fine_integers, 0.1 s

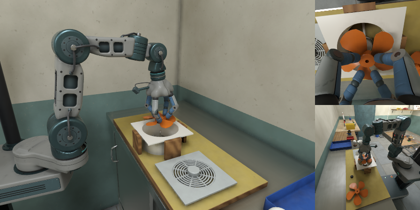R 554 -44 156, 14 0 -99, 69 72 10, 39, tips 0 -34 157, 33 0 156, 0 23 153, -23 0 153. Base. Camera 275 -739 473, 32 88 -34, 94 -34 1
55419,-4388,15582,11371,27911,799,3856,0,-3436,15673,3300,0,15631,0,2320,15335,-2300,0,15325,0,0,0

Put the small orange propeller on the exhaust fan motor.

55719,-5163,13374,11371,27862,771,2364,0,-2768,15432,2500,-400,15331,0,2329,15330,-2274,0,15303,6,0,1
